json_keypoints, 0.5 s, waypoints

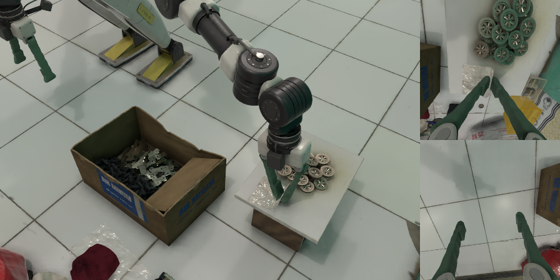R 435 10 232, 0 0 -100, 0 100 0, 124. L 349 776 180, 6 17 -98, -5 98 17, 2. Camera 833 939 900, -53 -40 -74, -60 80 0
{"right": {"points": [435.2, 10.2, 351.9, 434.7, -62.0, 232.0, 434.9, 82.0, 231.8]}, "left": {"points": [341.8, 756.0, 298.0, 348.5, 787.1, 181.8, 349.6, 765.6, 178.2]}}

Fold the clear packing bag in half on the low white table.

{"right": {"points": [434.9, 10.3, 352.4, 434.8, -61.8, 232.5, 434.9, 82.2, 232.4]}, "left": {"points": [349.3, 714.2, 284.6, 346.5, 783.7, 186.0, 347.5, 761.8, 173.7]}}
